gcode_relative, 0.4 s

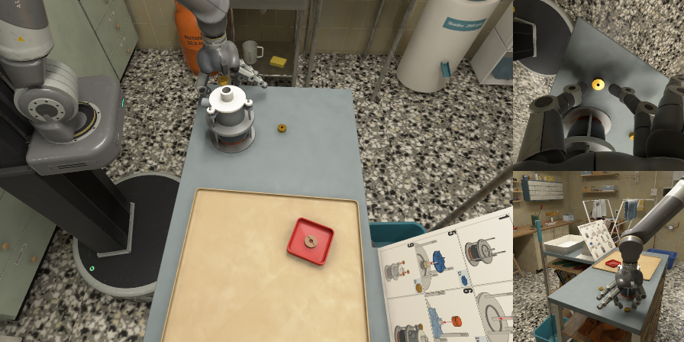R 459 103 899, 0 0 -100, 97 26 0, 36, tips 0 -31 176, 30 121 160, 0 29 178, -30 124 157. Camera 476 -603 1563, 6 53 -85, 99 -14 -2

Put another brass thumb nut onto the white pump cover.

G91 G1 X-0.1 Y-0.1 Z-13.5 A0.0 B0.0 C0.0 S36.6
